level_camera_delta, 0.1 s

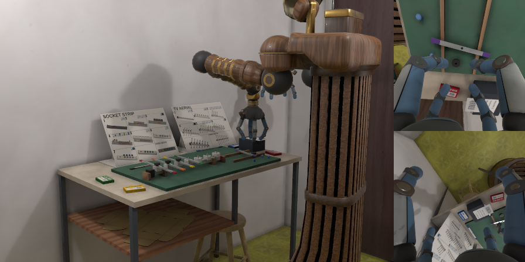R 517 255 2757, 0 100 0, -54 0 -84, 195, tips 0 -110 179, 109 0 179, 0 109 179, -109 0 179. L 310 457 2396, 0 100 1, -100 0 -5, 71, tips 0 45 179, 46 0 179, 0 -46 179, -46 0 179. Base. Camera 573, 0 17 98, 100 0 0

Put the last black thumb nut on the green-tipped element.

R499500499500500500500 L511497501500503500479t500488500i488500500m500512500r512500500
